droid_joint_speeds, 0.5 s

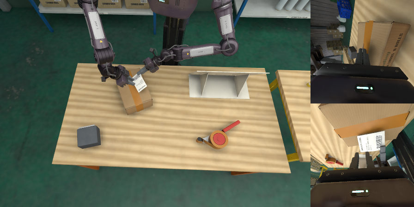R joints 95 27 -118 70 -57 45 18, 530 -100 227, -28 46 -84, -85 -52 0, 20. L joints 31 34 -82 108 5 -29 132, 427 -100 165, 54 -68 -50, -31 40 -86, 0. Torso joints 846. Base. Camera 1016 205 1153, -39 -13 -91, -31 95 -1

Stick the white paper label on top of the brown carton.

[-0.32, -0.08, 0.06, -0.01, 0.21, -0.25, 0.08, 0.82, -0.05, -0.07, -0.08, -0.23, 0.12, 0.16, -0.06, 1.00, 0.000, 0.000, 0.000, 0.000]
